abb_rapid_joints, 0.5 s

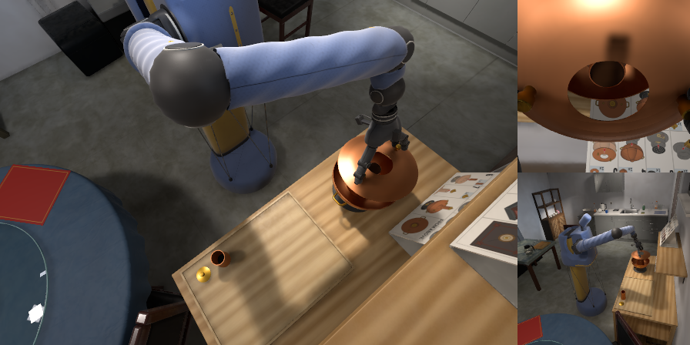R joints 116 8 -108 99 -71 2 91, 805 127 280, 36 2 -93, 1 100 2, 152, tips 0 -96 173, 15 95 175, -15 98 173. Torso joints 699. Base. Camera 869 -349 978, -37 20 -91, 61 79 -8
MoveAbsJ [116.3,8.3,-108.3,98.8,-71.1,1.9,90.8], vmax, fine, tool0;
g_MoveTo 152.3;
Set_thumb [0.0,-96.3,173.4];
Set_index [15.2,95.4,175.3];
Set_middle [-15.2,97.9,173.4];
Set_torso [698.9];
Set_base [0.0,0.0,0.0];

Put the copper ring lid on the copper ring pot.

MoveAbsJ [112.9,7.8,-110.8,99.4,-68.6,-2.1,91.7], vmax, fine, tool0;
Set_thumb [0.0,-78.0,180.4];
Set_index [15.2,83.3,180.1];
Set_middle [-15.2,79.1,180.4];
